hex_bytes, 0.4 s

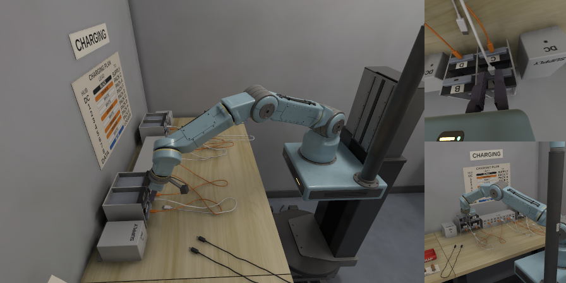R -214 587 578, -37 93 -2, 4 0 -100, 15. Base. Camera 707, -1 54 84, 100 2 0

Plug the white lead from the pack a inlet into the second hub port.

A0A7446768098107DFAEF800800800
